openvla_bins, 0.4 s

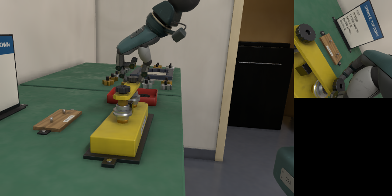R -37 -54 649, -2 83 56, -100 -5 4, 13, tips 16 27 124, 16 66 125, 6 44 72. Camera 245, 4 -96 -26

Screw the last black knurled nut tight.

128 128 128 115 143 133 0 130 137 119 130 121 118 128 128 126
